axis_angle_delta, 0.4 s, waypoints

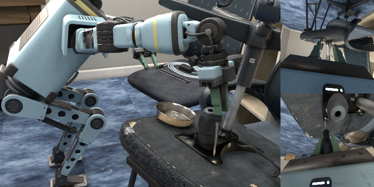R 407 -843 818, 9 -31 -95, 86 50 -8, 26. L 419 -226 706, 4 -87 -50, 100 5 0, 40. Camera -22 -1484 1227, 27 86 -44, 96 -29 1

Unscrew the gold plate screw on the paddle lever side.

right position: 0.1 -0.1 -0.2; rotation: 0.03 -0.04 -1.00 5.5; gripper: 0.0
left position: 0.0 0.0 0.0
